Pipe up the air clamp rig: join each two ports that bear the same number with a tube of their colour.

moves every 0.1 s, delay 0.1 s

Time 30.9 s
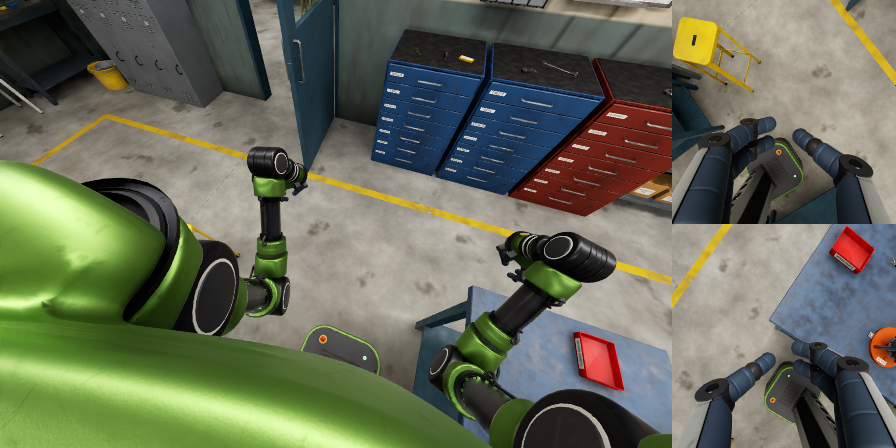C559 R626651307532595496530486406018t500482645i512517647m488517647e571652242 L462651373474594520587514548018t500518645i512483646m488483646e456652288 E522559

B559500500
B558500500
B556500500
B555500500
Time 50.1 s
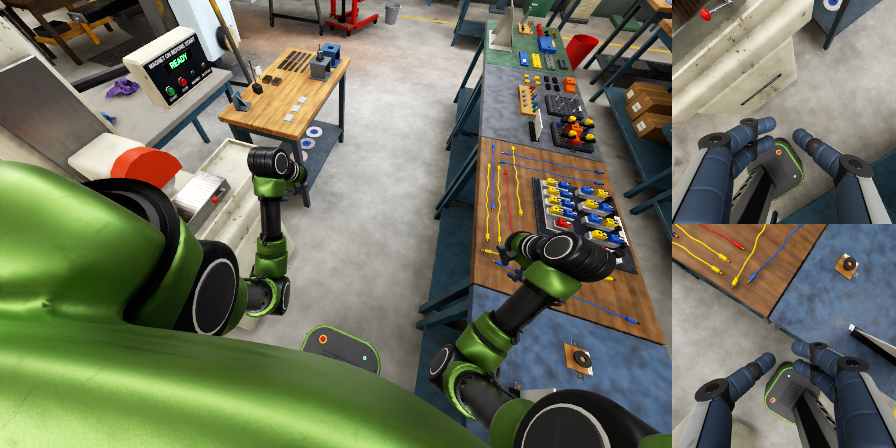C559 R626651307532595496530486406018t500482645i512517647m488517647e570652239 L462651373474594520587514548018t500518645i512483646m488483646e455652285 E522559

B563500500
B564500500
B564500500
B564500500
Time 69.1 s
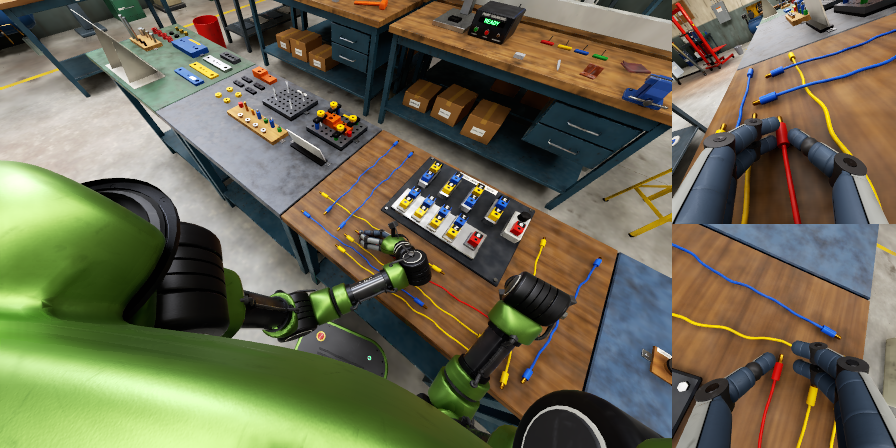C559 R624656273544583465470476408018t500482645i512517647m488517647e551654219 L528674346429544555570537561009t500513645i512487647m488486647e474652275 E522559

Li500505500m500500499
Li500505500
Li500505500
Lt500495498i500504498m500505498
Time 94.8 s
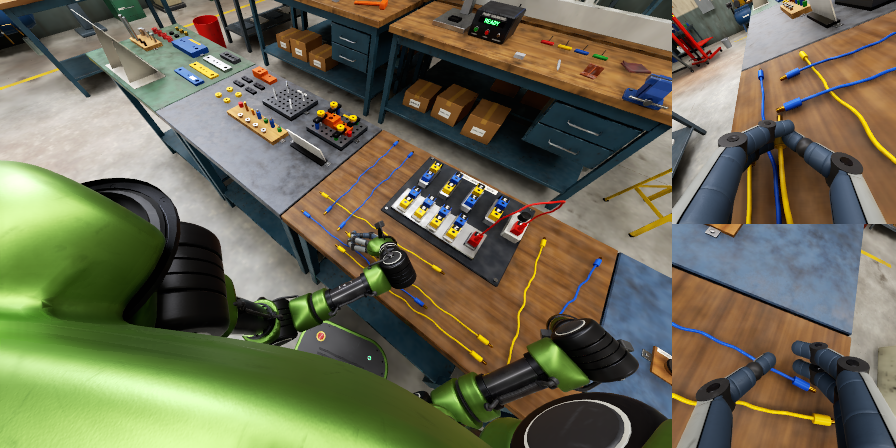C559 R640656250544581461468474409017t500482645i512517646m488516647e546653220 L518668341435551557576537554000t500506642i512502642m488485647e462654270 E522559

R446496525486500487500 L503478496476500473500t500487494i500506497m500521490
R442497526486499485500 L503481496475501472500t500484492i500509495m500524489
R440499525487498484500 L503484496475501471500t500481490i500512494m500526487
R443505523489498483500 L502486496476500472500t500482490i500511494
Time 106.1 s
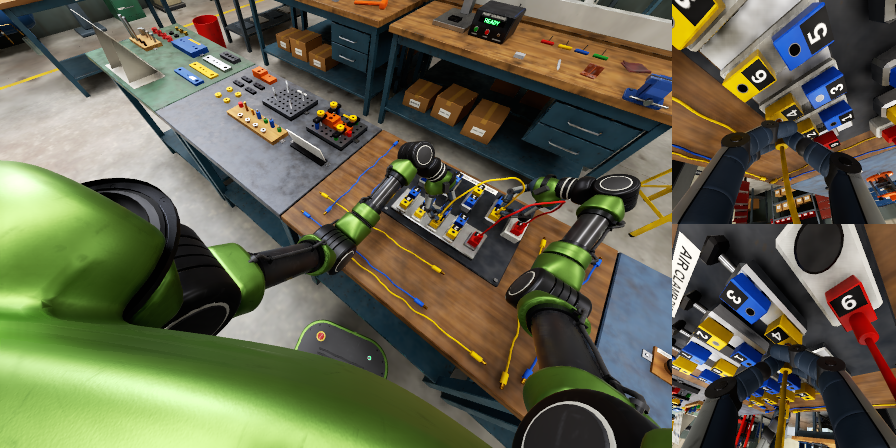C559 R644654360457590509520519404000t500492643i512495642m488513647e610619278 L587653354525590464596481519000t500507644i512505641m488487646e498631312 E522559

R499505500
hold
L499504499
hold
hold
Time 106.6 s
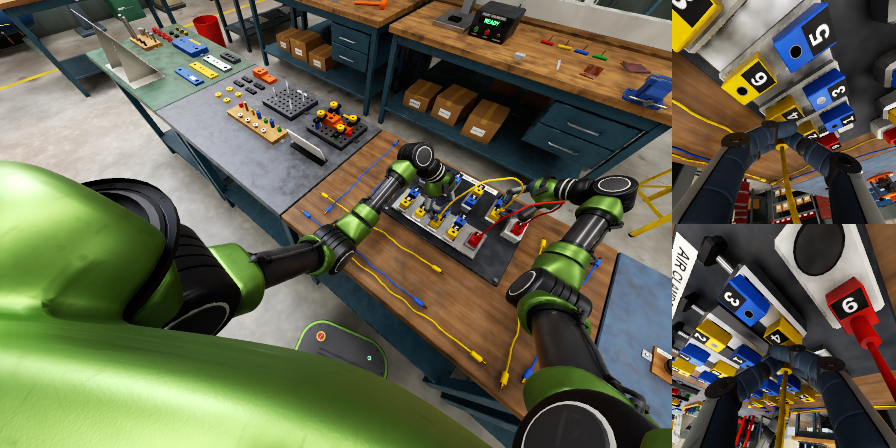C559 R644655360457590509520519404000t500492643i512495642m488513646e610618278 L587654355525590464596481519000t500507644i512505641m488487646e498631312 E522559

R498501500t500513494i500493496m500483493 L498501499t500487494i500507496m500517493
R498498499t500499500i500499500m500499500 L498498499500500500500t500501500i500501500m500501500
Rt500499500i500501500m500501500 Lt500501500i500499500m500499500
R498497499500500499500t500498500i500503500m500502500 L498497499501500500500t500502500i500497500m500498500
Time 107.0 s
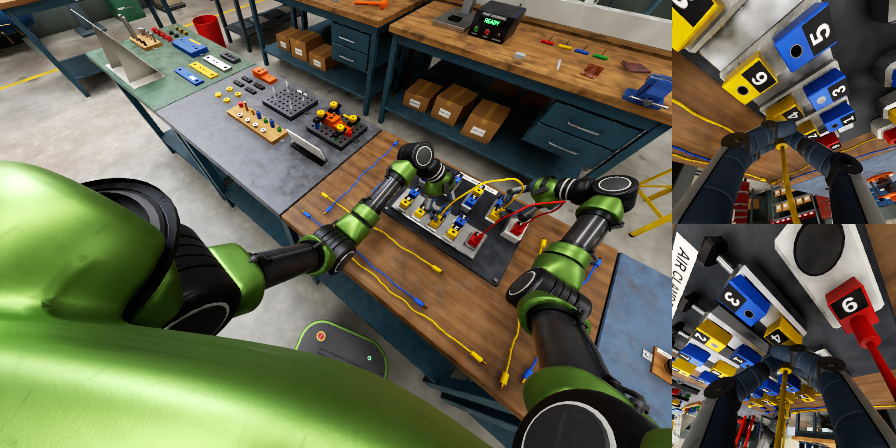C559 R644654360457590509520519404000t500490644i512496642m488514647e610618278 L587654354525590464596481519000t500509644i512504642m488486647e498631311 E522559

R496490499499500494500t500497500i500504500m500503500 L499494498504500502500t500503500i500496500m500497500
R495483499498500489500t500498500m500503500 L499490497508500505500i500496500m500497500
R495483499498500490500t500499500i500503500 L500487495511500508500
Rt500499500i500507501m500500499 L500486495512500508500t500502500i500490502m500500499
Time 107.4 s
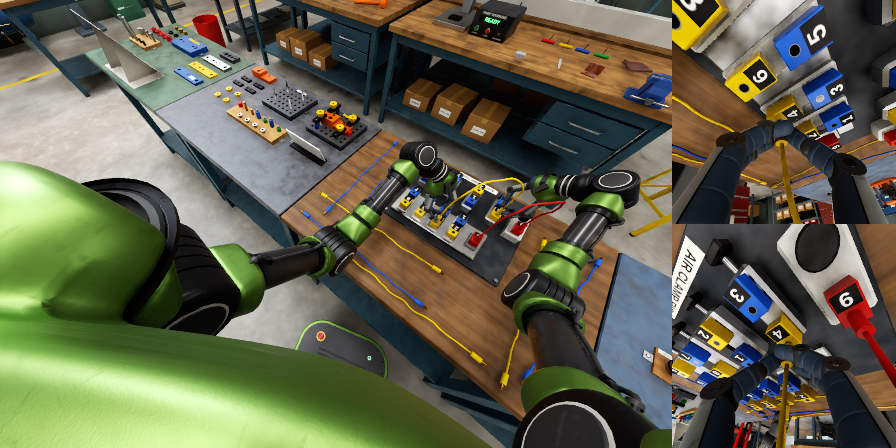C559 R643652359462592508521517404003t500488644i512498642m488517647e608620277 L586653354523592467597483518002t500511644i512501642m488483647e498631310 E522559

Rt500498501i500512503m500498500 L500490497508500506500t500503501i500488504m500502500
Rt500496502i500513504m500498500 Lt500503501i500488504m500503500
Ri500510503 L499498500t500503501i500492503m500502500
Ri500506502
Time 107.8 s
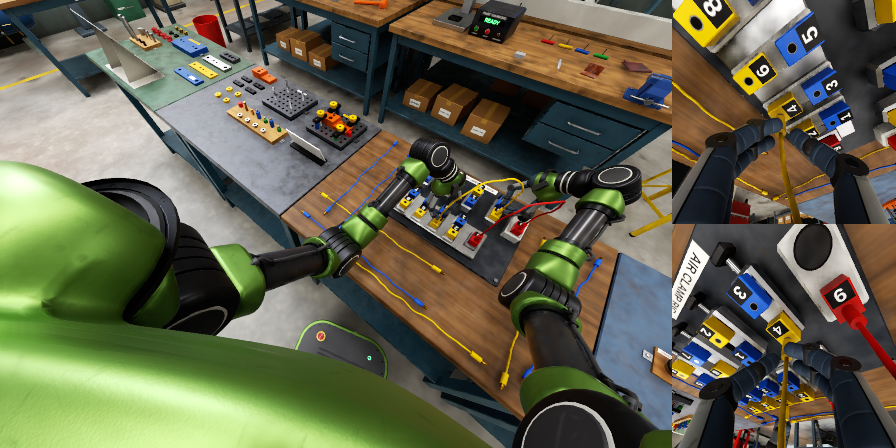C559 R643650359466594507521515403009t500486644i512509645m488516647e607621278 L587650353516596477598488517011t500514645i512490645m488483647e501630309 E522559

Ri500504501 L498499499i500497501
Rt500499500
Rt500505500i500496500m500494500 L498500498501500500500t500496500i500505500m500505500
R499499499500500499500 L498500498i500505500
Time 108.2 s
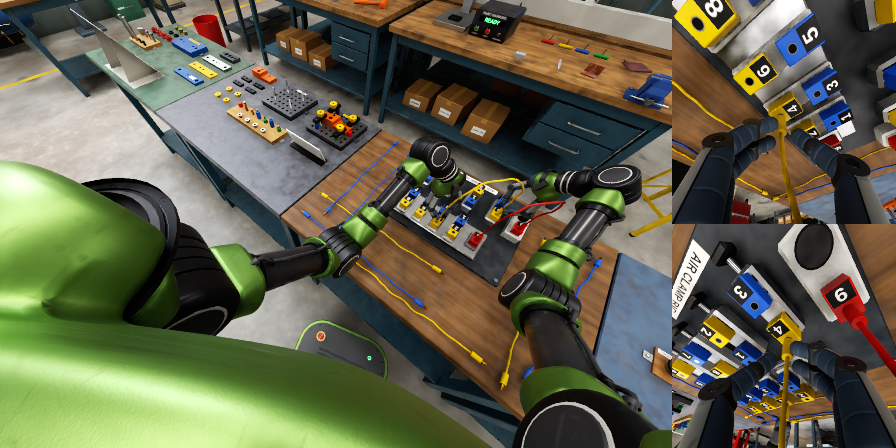C559 R643650359466594507522515403014t500484645i512515646m488516647e607621278 L587649353516596477598488517014t500516645i512485647m488484647e501630309 E522559

R499499499t500505500i500495500m500494500 Lt500495500i500505500m500505500
Rt500505500i500495500m500494500 L498500499t500495500i500505500m500505500
Rt500505500i500495500m500494500 Lt500496500i500505500m500505500
Rt500505500i500495500m500493499 Lt500495500i500505500m500505500
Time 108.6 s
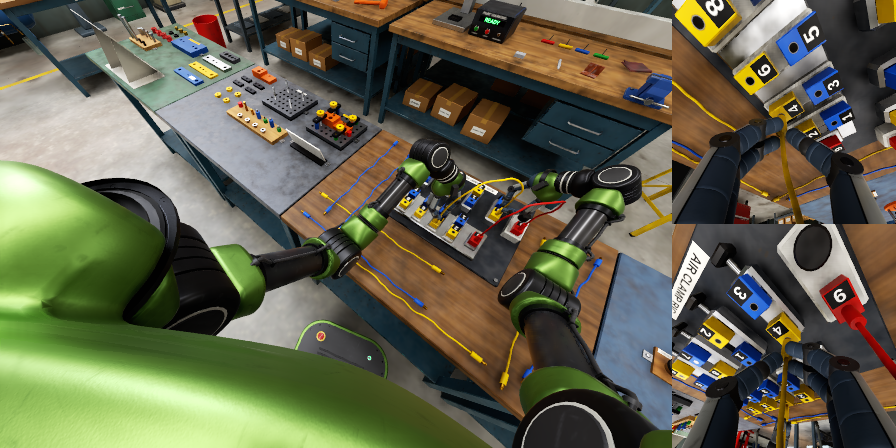C559 R643650359467594506522514403001t500491646i512509647m488509647e607621278 L586650353515596477598488517002t500510645i512491647m488490647e501630308 E522559

R499500499t500505500i500495500m500499499 L498500499t500499500i500501500m500501500
R499502499t500506500i500495500 L498502499t500489495i500508496m500509496
R499505499t500502499i500495500 L499505500t500483492i500513494m500514494
R499508499t500507497i500496498m500491497 L500508500t500484492m500514494
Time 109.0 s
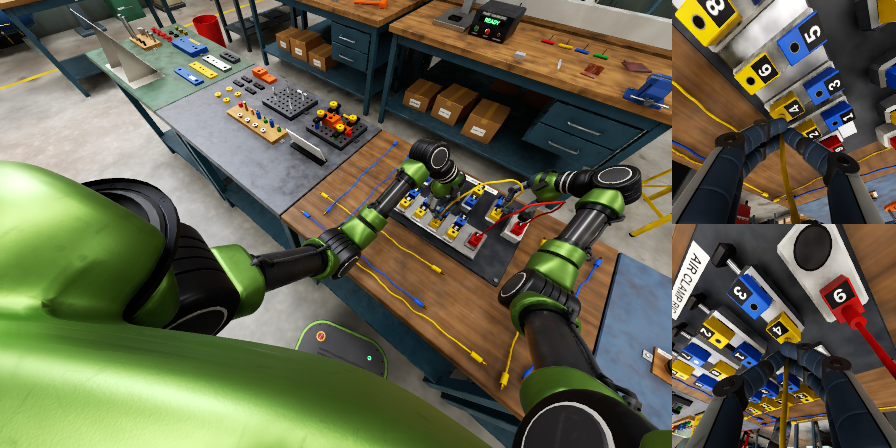C559 R643650359467594507522514403000t500494647i512504647m488510648e607621278 L586650353516596477598488517000t500506645i512497645m488492647e501631308 E522559

R498512499t500507496i500496497m500490497 L500511501t500485492i500510495m500515493
R499515500 L500515501t500483490i500512494m500517492
R499519500 L499519501t500480488i500514492m500520490
R499522500 L499523501t500478487i500516491m500522489
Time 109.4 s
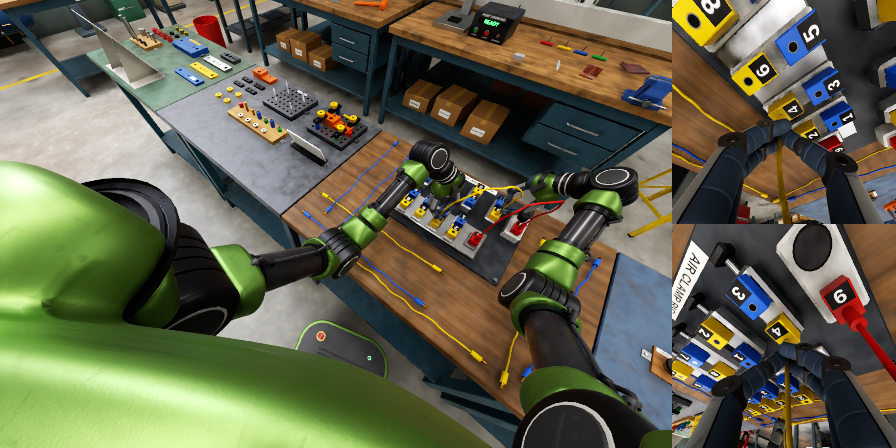C559 R644651360467594507522515404000t500495645i512503646m488510648e608621279 L588651354516596478598487517000t500504643i512499645m488493646e502631310 E522559

R499526500 L498526501t500476484i500518489m500524487
R499527500 L498530501t500474482i500520488m500526486
R500528499t500509497i500496499m500490497 L497528502
Lm500523487
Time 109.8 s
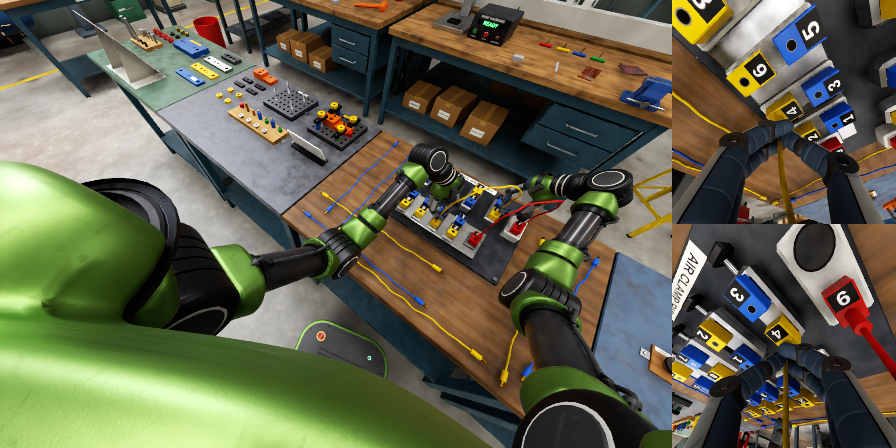C559 R644653362467594508522516404000t500494645i512503646m488508647e609621280 L589653355518596478598486517000t500503642i512502643m488496645e502631311 E522559

Rt500511496i500495498m500489496
hold
Rt500513495i500494497m500488496
hold
R500525500i500494497 L497524502t500474484i500517489m500521488
R499511499499500500500t500507497i500500499m500493497 L497511501500500502500t500483491i500508494m500513493
R499498499t500495500i500511501m500504499 L498499499500500500500t500502500i500491501m500496500
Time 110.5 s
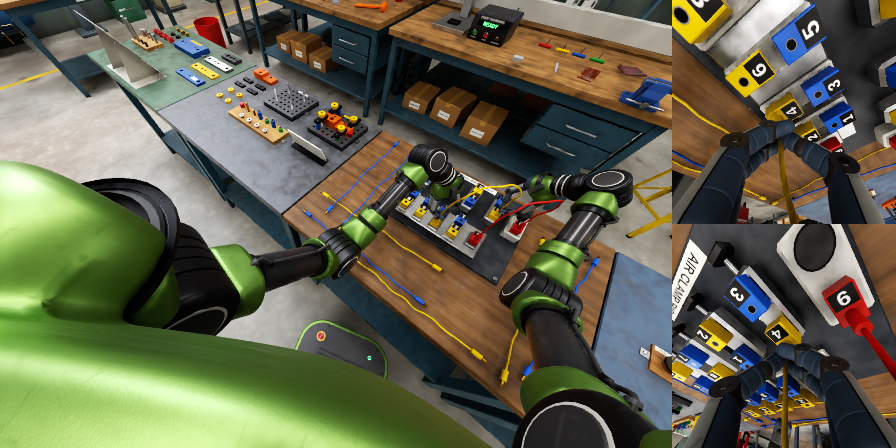C559 R645653362467594508522516404000t500494645i512501645m488508647e609620281 L590653355519596478597485517000t500503641i512502643m488497644e503631311 E522559

R498495498500500499500t500487501i500518502m500511500 L498496499t500516504i500480503m500485502
Rt500485501i500517501m500512500 L498495499t500519505i500480504m500482503
R497494498t500487501m500512501 L496495498501500500500t500518504i500480504m500481503
R496493497t500495500m500505500 Lt500507501i500481504m500483503
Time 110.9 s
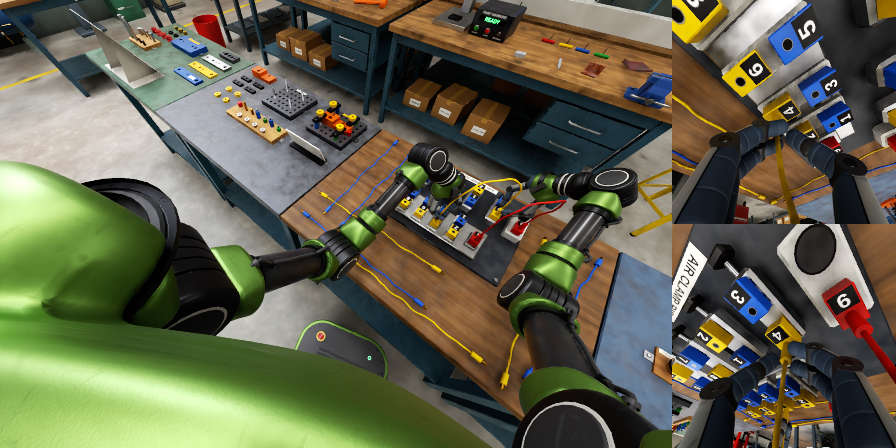C559 R642652359467594508522516404015t500483645i512515647m488516646e605622277 L588651352519596478597485517006t500515644i512494643m488490644e499631307 E522559

R498492498t500499500m500501500 L495495499t500501500i500490502m500494501
R502488498t500501500 L497494502i500498501m500501500
R508476499 L496487506i500502500m500504500
R512463498 L493480509i500503500
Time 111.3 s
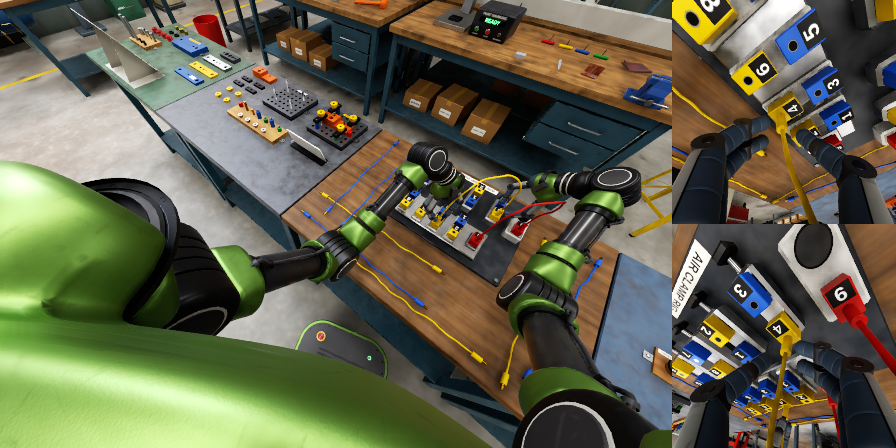C559 R643650359468594508522516404025t500478645i512520646m488521647e607622277 L587650352519596479597485517028t500522646i512477647m488476647e500632308 E522559

R515448497 L487473513502502500500
R516440495500499498500 L481470516505505500500
R516441495500498496500 L474475516510510501500
R514449496500497493500 L468483515515516503500
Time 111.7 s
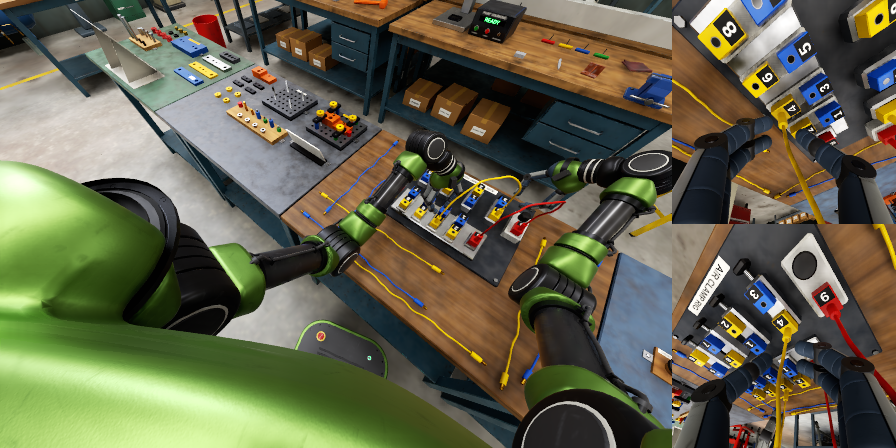C559 R647635358468594508522516404025t500479645i512520646m488520647e611615279 L583643356518596480598485515024t500521646i512479647m488480647e500630311 E522559

R511464497500496491500 L464494513519521504500
R507476498500495489500 L462501510522525505500
R504485498500494489500 L462506507524528505500
R502489499499494488500 L463508505524529505500
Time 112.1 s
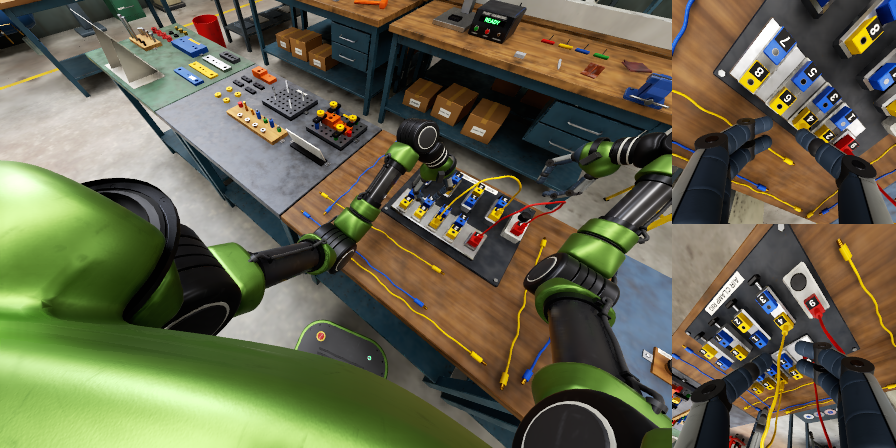C559 R652622357476597507527514405025t500479645i512520646m488520647e615608282 L573639361512599496599488491024t500521646i512480647m488480647e497631311 E522559

R502492499499494488500 L465508504524530504500
R502494499500494488500 L466509504524530504500
R503494499500494489500 L467510504524530505500
R503494498500495489500 L466511504524529505500
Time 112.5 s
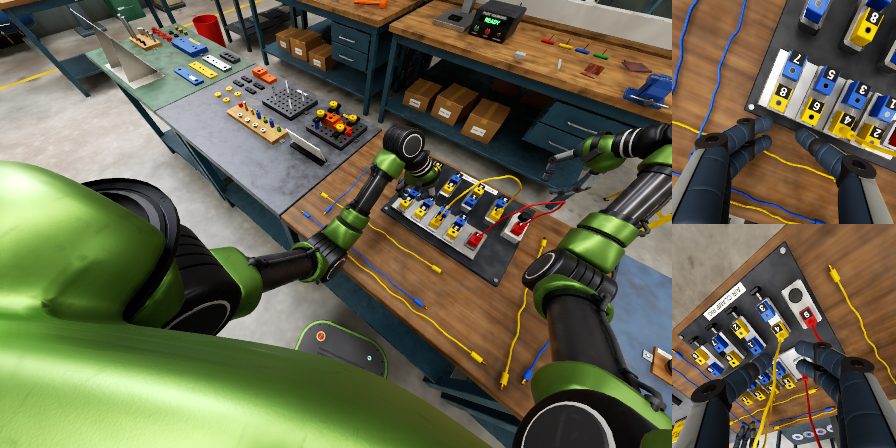C559 R654619357487599505535509407025t500479645i512520646m488520647e614608284 L563642364510598517592498461024t500521646i512480647m488480647e491636307 E522559

R504493498500495490500 L465512504524529506500
R504493497501494490500 L463513504524529506500
R505492497501494490500 L462515503524529507500
R506492497501494490500 L460517502524529508500
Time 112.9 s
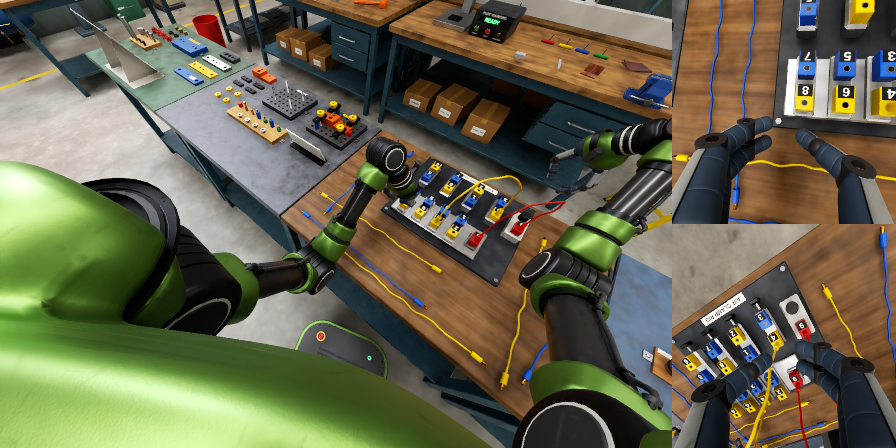C559 R656617356500600505542505409025t500479645i512520646m488520647e613608284 L550646366515589543571520433024t500521646i512480647m488480647e484643301 E522559

R507492497501494491500 L458519500524528509500
R508493496501494492500 L458519499522527509500
R506495497501495494500 L469514498516519507500
L483507498509511505500
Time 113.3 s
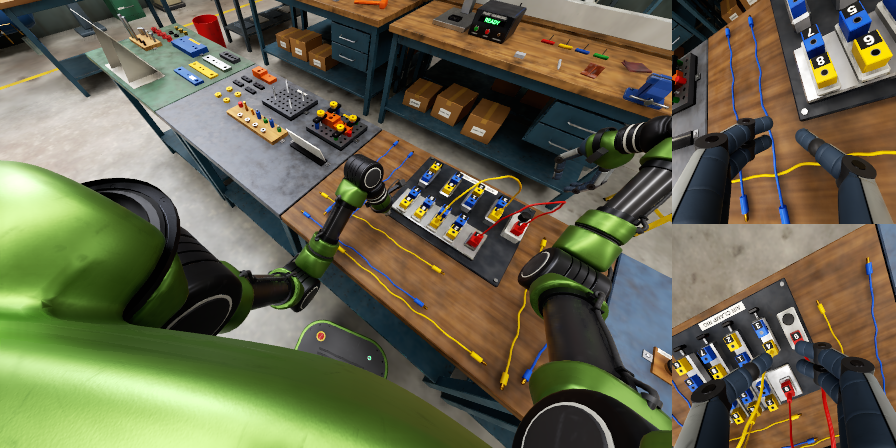C559 R658615356509599507548501412025t500479645i512520646m488520647e613608284 L539651367523579558548543423024t500521646i512480647m488480647e473649291 E522559

R500498499 L494502499
hold
L499500500500500500500
hold
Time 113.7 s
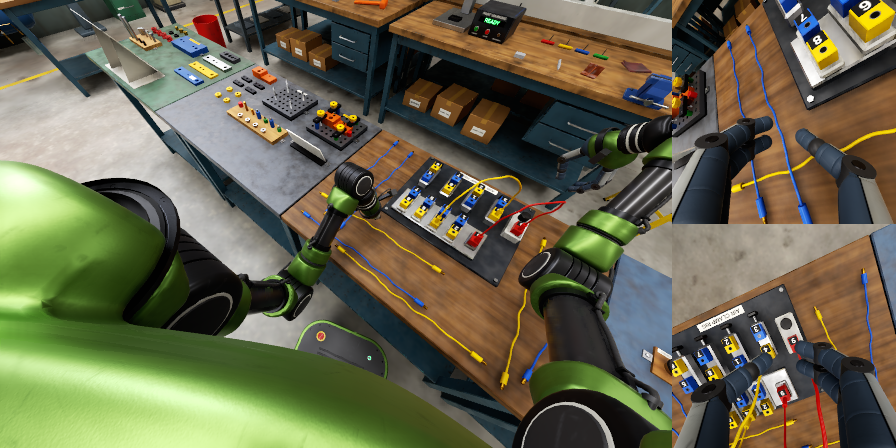C559 R660614355513599508551500414025t500479645i512520646m488520647e613608284 L533653367527573562534553423024t500521646i512480647m488480647e470651287 E522559

R500498498500499499500 L490503499504505502500
R504496497501497496500 L476510496510513506500
R507495496502495494500 L462515493516521511500
R509493496502494493500 L455517490519526513500
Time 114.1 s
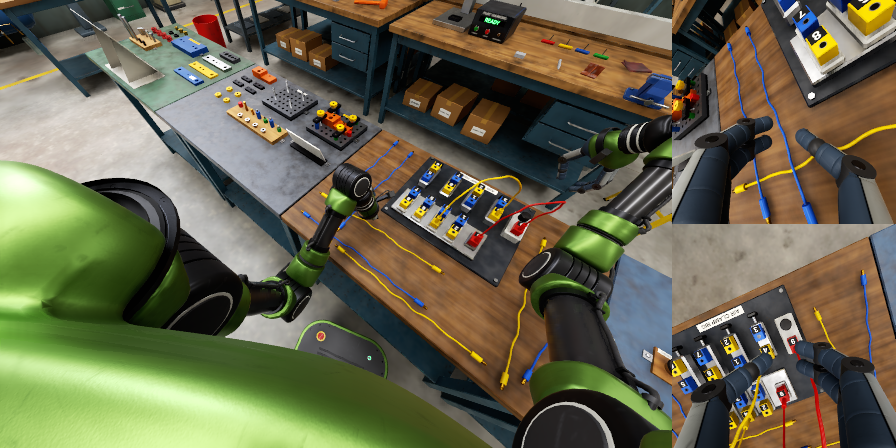C559 R661614355514599508552500414025t500479645i512520646m488520647e613608284 L531654367528572564529557423024t500521646i512480647m488480647e468651285 E522559

R509493495502494493500 L453514489519529515500
R509493495501494492500 L455511489518530516500
R508494495501494492500 L457508489516530518500
R508495496501494492500 L458506489515530518500
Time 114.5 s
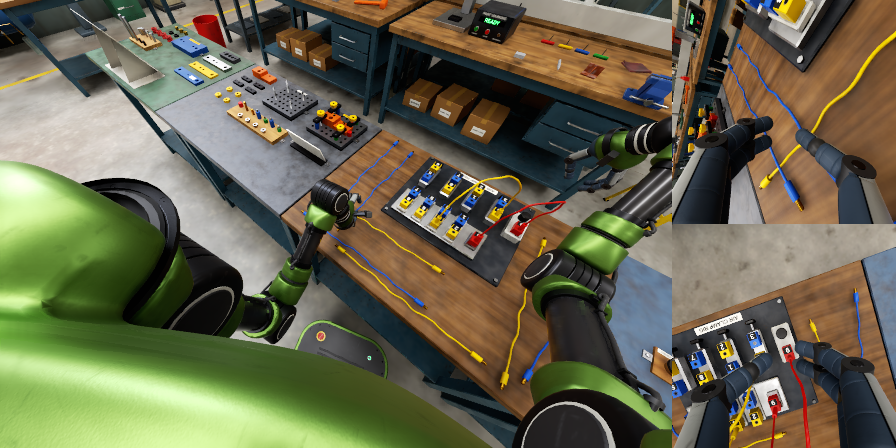C559 R664612354521597512557497418025t500479645i512520646m488520647e614608284 L517659364538563568496574433024t500521646i512480647m488480647e458654273 E522559

R508496496501494493500 L459503490514530519500
R508496496502494493500 L459501490512531520500
R507496496502494493500 L458499491511531521500
R506496496501494493500 L458498491509531521500
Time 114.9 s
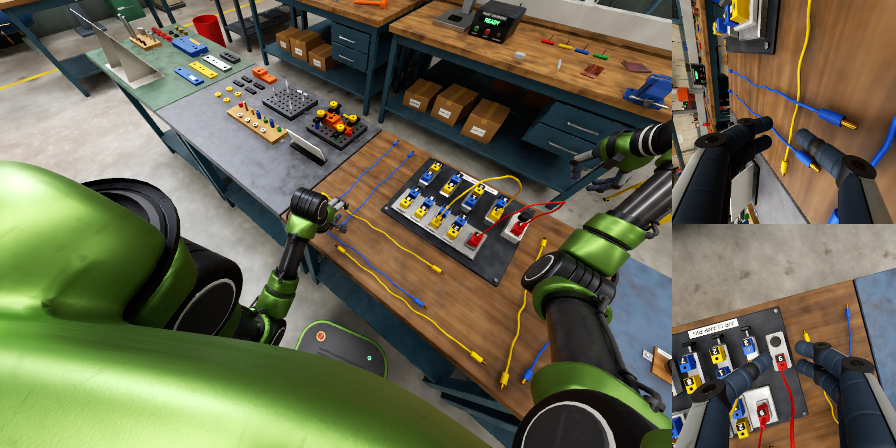C559 R668611353529595515563493422025t500479645i512520646m488520647e614609283 L504660361548561563460579454024t500521646i512480647m488480647e453654264 E522559

R505496497501494493500 L457497491508531522500
R504497497501494493500 L457498490506530522500
R504497497501494493500 L458498489505530523500
R504497496500494493500 L459499487503531523500
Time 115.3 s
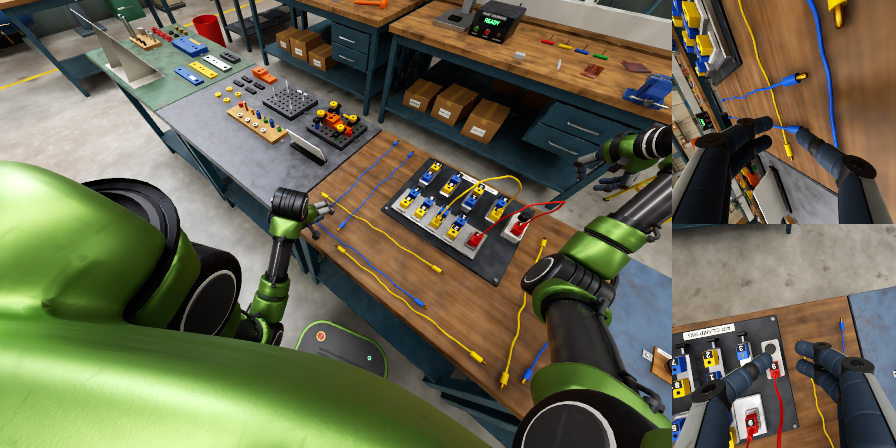C559 R670610352535592518567489427025t500479645i512520646m488520647e614610282 L490660358553568551430569481024t500521646i512480647m488480647e453654261 E522559

R504497496500495494500 L460499486502531523500
R504498497501495494500 L461499485500531523500
R503498497501496494500 L463499485500531523500
R503497497501496494500 L464498486499531523500
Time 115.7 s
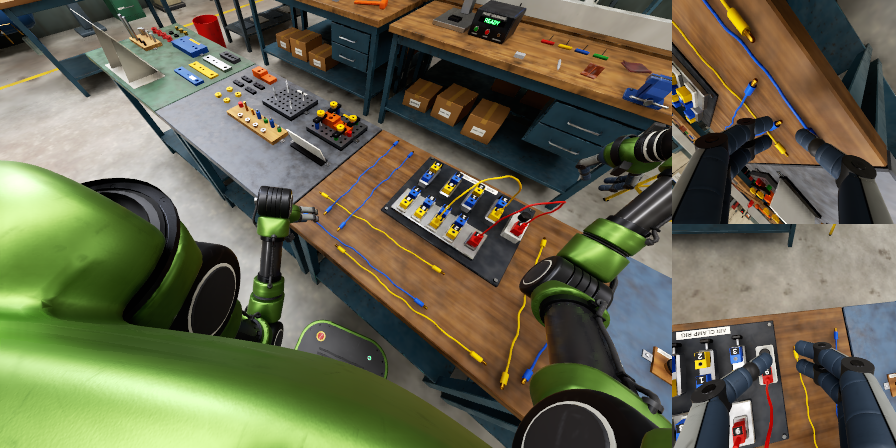C559 R672609352540589521571484431025t500479645i512520646m488520647e614611281 L477660353549580535413549511024t500521646i512480647m488480647e454654260 E522559

R502497497501496495500 L466498487499531523500
R502498497501496496500 L467497488498531523500
R502499498500496496500 L468496490498531523500
R502499498500496496500 L467495491497531523500
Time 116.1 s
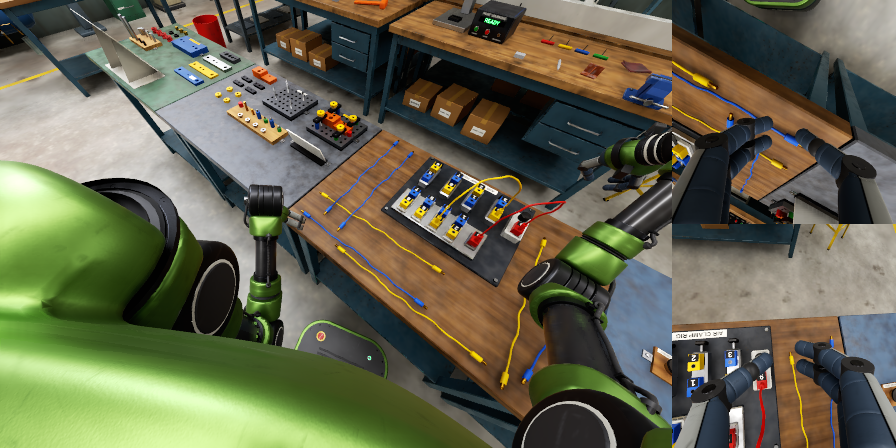C559 R673608351544586524573481434025t500479645i512520646m488520647e614612280 L465660349536591518413526542024t500521646i512480647m488480647e454654261 E522559

R502498498500496496500 L466493493497530523500
R501498497501497496500 L466492494497528523500
R501498497501497496500 L470493495497523520500
L476494496498518516500
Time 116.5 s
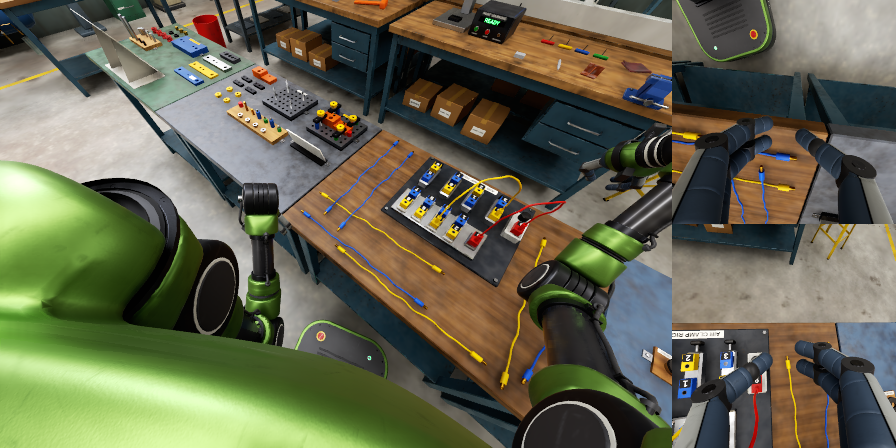C559 R674608351547584526575478437025t500479645i512520646m488520647e613613279 L454658346516599506428507569024t500521646i512480647m488480647e454654262 E522559

R500498499500498498500 L484496497498511511500
L491498498499506506500
L496499499
R499499499
